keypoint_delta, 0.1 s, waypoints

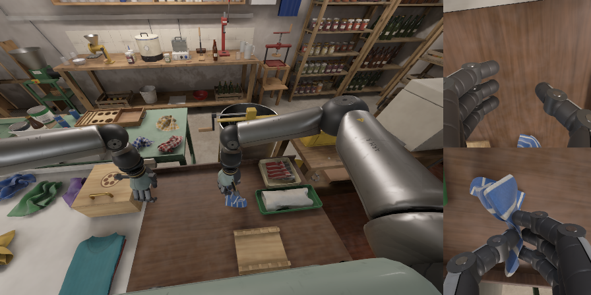R 34 619 330, 0 100 0, -95 1 -32, 1, tips 0 -7 143, 23 4 144, 0 11 147, -23 4 145. L -300 593 300, 0 100 0, 7 0 100, 40, tips 0 30 145, 23 -28 147, 0 -28 147, -23 -28 147. Base. Camera 780, 0 73 69, 100 0 0

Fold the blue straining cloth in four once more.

R510489499496499499504499502t500508497i500498499m500491497r500499500 L501501500499499504499499495t500500500i500500500m500500500r500500500 B500500500
